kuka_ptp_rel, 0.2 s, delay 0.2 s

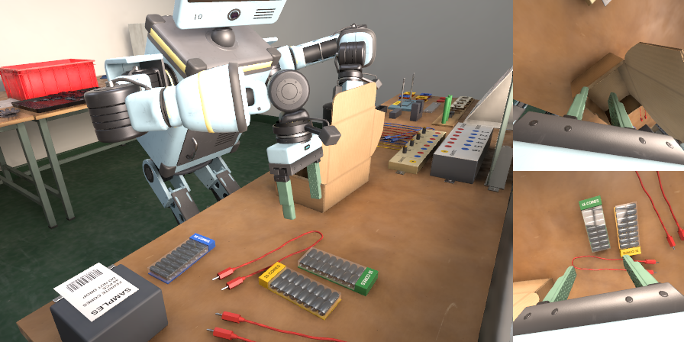R joints 127 40 -87 85 -95 89 -141, 625 -246 124, 17 0 -99, 11 -99 2, 86. L joints 145 54 -105 123 -80 63 -69, 469 165 142, 17 -34 -93, 66 -66 36, 38. Torso joints 306. Base. Camera 978 -711 445, -65 64 -40, 71 70 -5

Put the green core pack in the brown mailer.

R: PTP_REL {A1 -1.34, A2 -3.97, A3 -0.39, A4 -8.33, A5 -0.73, A6 -1.84, A7 -4.66}
R: GRIP(89.6)
L: PTP_REL {A1 -0.75, A2 2.93, A3 0.60, A4 1.04, A5 0.06, A6 -2.56, A7 5.52}
L: GRIP(41.5)
